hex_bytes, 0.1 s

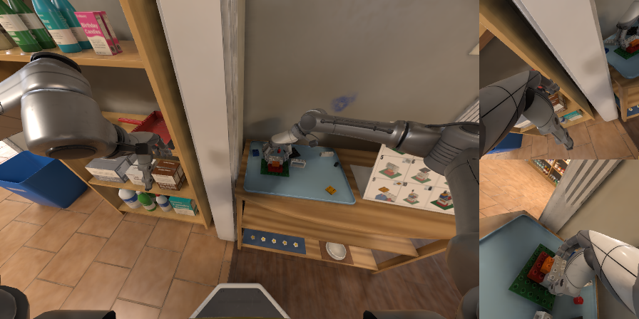R 165 512 515, 0 100 2, -99 0 16, 57, tips 12 13 134, 26 86 135, 7 86 135, -11 47 60. L -224 334 298, 0 100 0, 0 0 -100, 104, tips 9 10 133, 25 -112 135, 6 -113 135, -11 -113 131. Base. Camera 564, 0 71 71, 100 0 0

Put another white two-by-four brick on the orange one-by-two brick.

8008047F8800800800971800800800800800800800800800800800800800800800800800800000800800800800800800800800800800800800800800800
